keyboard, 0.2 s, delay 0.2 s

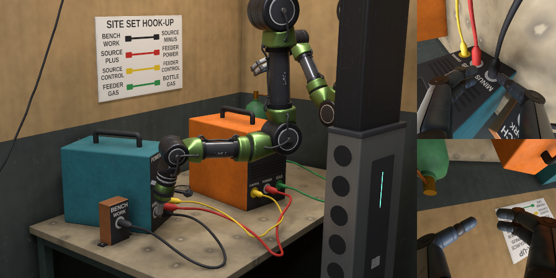R 187 277 2282, -80 59 12, -30 -22 -93, 31, tips 0 -24 129, 12 24 130, -12 24 130. L -142 608 1644, -11 68 72, -25 68 -69, 34, tips 0 26 145, 12 -25 147, -12 -25 147. Base. Camera 712, 0 24 97, 100 0 0

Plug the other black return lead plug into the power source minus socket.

L> d4 r18 s9 k1 j1 z12 thumb 0 9 1 index 0 -10 0 middle 0 -8 0
